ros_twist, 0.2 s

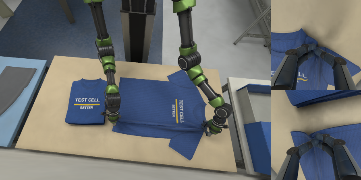R 630 -61 38, 2 0 -100, -100 -1 -2, 0, tips 0 -1 140, 12 7 145, -12 4 143. L 615 557 36, 1 0 -100, 100 1 1, 0, tips 0 5 141, 12 -8 144, -12 -9 144. Base. Camera 770 87 942, -39 -4 -92, -13 99 1

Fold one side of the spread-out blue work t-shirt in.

right_twist: {linear: {x: 0.016, y: -0.002, z: 0.107}, angular: {x: 0.00, y: -0.12, z: -0.03}}
right_gripper: {position: 0.000}
right_thumb: {thumb_x: 0.000, thumb_y: 0.000, thumb_z: 0.000}
right_index: {index_x: 0.000, index_y: 0.000, index_z: 0.000}
right_middle: {middle_x: 0.000, middle_y: 0.000, middle_z: 0.000}
left_twist: {linear: {x: 0.018, y: 0.002, z: 0.107}, angular: {x: -0.02, y: -0.10, z: 0.00}}
left_gripper: {position: 0.000}
left_thumb: {thumb_x: 0.000, thumb_y: 0.000, thumb_z: 0.000}
left_index: {index_x: 0.000, index_y: 0.000, index_z: 0.000}
left_middle: {middle_x: 0.000, middle_y: 0.005, middle_z: 0.001}
cmd_vel: {linear: {x: 0.000, y: 0.000}, angular: {z: 0.00}}
